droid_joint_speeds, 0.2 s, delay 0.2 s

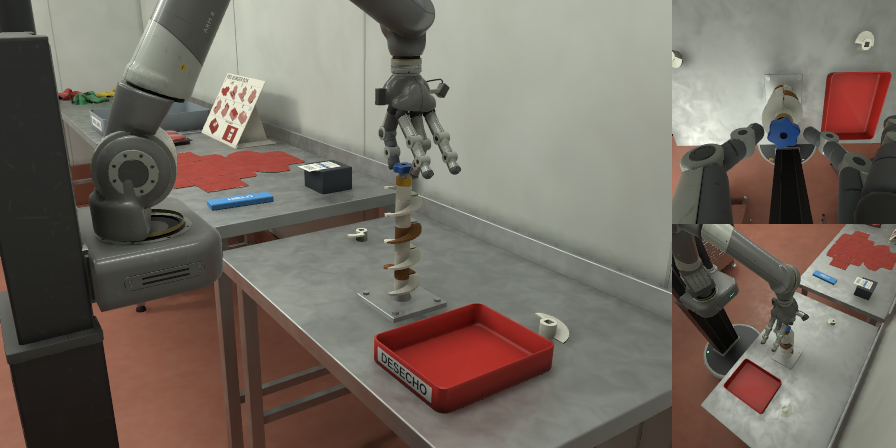R joints 17 21 25 99 -30 73 84, 589 29 312, 0 0 -100, -6 -100 0, 53, tips 0 -39 176, 30 125 157, 0 37 179, -30 125 157. Torso joints 741. Camera -141 -956 610, 47 82 -33, 86 -50 -1

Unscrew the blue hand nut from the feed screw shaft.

[-0.28, -0.03, -0.37, 0.00, 0.17, -0.01, 1.78, 0.65, 0.000, 0.000, 0.000, 0.000, 0.000, 0.000, 0.000, 0.000, 0.000, 0.000, 0.000, 0.000, 0.000]
